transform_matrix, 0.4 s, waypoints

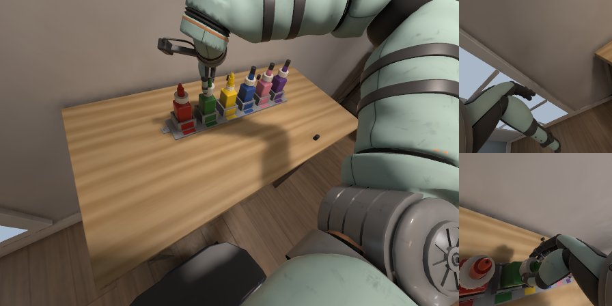R 567 -250 126, 0 0 -100, 77 -64 0, 28, tips 12 18 104, 18 57 105, 3 59 105. L 441 388 285, 0 0 -100, -95 -30 0, 81, tips 13 10 103, 18 -89 104, 3 -90 105. Base. Camera 216 -46 404, 38 -41 -83, -53 -83 17
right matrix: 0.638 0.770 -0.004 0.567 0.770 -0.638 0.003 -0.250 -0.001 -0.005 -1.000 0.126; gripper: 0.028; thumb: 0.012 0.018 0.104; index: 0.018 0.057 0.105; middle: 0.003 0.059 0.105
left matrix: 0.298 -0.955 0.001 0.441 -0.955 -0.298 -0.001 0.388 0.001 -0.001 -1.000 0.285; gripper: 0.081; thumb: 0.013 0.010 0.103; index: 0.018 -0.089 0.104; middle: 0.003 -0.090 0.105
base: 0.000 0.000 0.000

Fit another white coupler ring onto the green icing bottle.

right matrix: 0.999 0.041 -0.001 0.568 0.041 -0.999 -0.002 -0.254 -0.001 0.002 -1.000 0.125; gripper: 0.013; thumb: 0.014 0.037 0.100; index: 0.017 0.047 0.102; middle: 0.004 0.052 0.103
left matrix: 0.298 -0.955 0.001 0.441 -0.955 -0.298 -0.001 0.388 0.001 -0.001 -1.000 0.284
